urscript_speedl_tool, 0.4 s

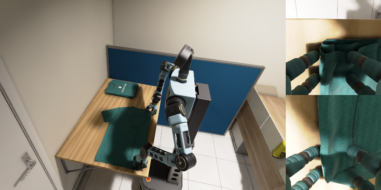R 175 1232 1261, -19 98 4, -97 -19 18, 36, tips 18 -26 131, 19 26 131, -19 26 131, -19 -26 131. L 67 1233 694, -18 98 3, -97 -19 18, 37, tips 19 27 131, 19 -26 131, -19 -27 131, -19 27 131. Base. Camera 1259, 5 62 78, 100 -8 0

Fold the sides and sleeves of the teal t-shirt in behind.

speedl(in_tool([-0.001, 0.005, 0.005, 0.02, -0.01, 0.00]), a=5) # right
rq_move(177) # right
set_thumb([0.000, 0.000, 0.000]) # right
set_index([0.000, 0.000, 0.000]) # right
set_middle([0.000, 0.000, 0.000]) # right
set_ring([0.000, 0.003, 0.000]) # right
speedl(in_tool([0.002, 0.005, 0.003, 0.03, 0.00, 0.00]), a=5) # left
rq_move(178) # left
set_thumb([0.000, 0.000, 0.000]) # left
set_index([0.000, 0.004, 0.001]) # left
set_middle([0.000, 0.000, 0.000]) # left
set_ring([0.000, 0.000, 0.000]) # left
set_base([0.000, 0.000, 0.000])
